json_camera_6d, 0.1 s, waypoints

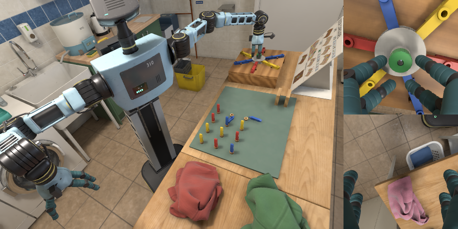R -302 254 584, 19 71 68, 79 -52 32, 112, tips 19 -66 131, 19 66 131, -19 66 131, -19 -66 131. L 539 -385 1208, 19 71 68, -31 70 -65, 37, tips 20 27 130, 19 -26 131, -19 -14 128, -19 14 128. Base. Camera 776, -19 -71 -68
{"right": {"position": [-0.302, 0.254, 0.584], "rotation": [-0.582, -0.474, 0.661, 0.790, -0.521, 0.322], "gripper": 0.112, "thumb": [0.019, -0.066, 0.131], "index": [0.019, 0.066, 0.131], "middle": [-0.019, 0.066, 0.131], "ring": [-0.019, -0.066, 0.131]}, "left": {"position": [0.539, -0.385, 1.208], "rotation": [0.933, 0.084, -0.351, -0.306, 0.699, -0.647], "gripper": 0.037, "thumb": [0.020, 0.027, 0.130], "index": [0.019, -0.026, 0.131], "middle": [-0.019, -0.014, 0.128], "ring": [-0.019, 0.014, 0.128]}, "base": [0.000, 0.000, 0.000]}

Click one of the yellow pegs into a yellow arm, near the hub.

{"right": {"position": [-0.302, 0.254, 0.584], "rotation": [-0.582, -0.474, 0.661, 0.790, -0.522, 0.322], "gripper": 0.112, "thumb": [0.019, -0.066, 0.131], "index": [0.019, 0.066, 0.131], "middle": [-0.019, 0.066, 0.131], "ring": [-0.019, -0.066, 0.131]}, "left": {"position": [0.538, -0.385, 1.208], "rotation": [0.933, 0.079, -0.352, -0.303, 0.699, -0.648], "gripper": 0.037, "thumb": [0.019, 0.025, 0.131], "index": [0.019, -0.025, 0.131], "middle": [-0.019, -0.022, 0.131], "ring": [-0.019, 0.023, 0.131]}, "base": [0.000, 0.000, 0.000]}
